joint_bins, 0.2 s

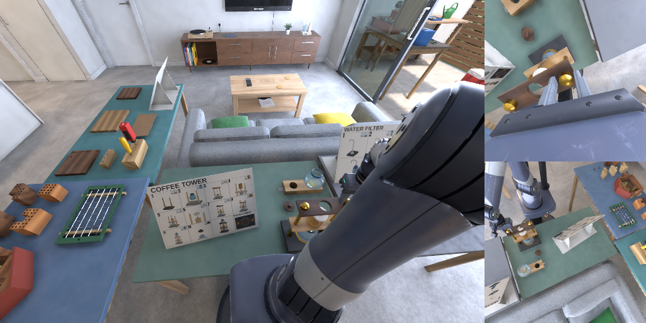R joints 45 16 108 0 56 146, 296 -237 298, -1 0 -100, -20 -98 0, 34. Torso joints 542. Base. Camera 19 147 846, 66 -5 -75, -8 -100 0

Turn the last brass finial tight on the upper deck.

128 127 129 129 126 36 97 128 128 128 128
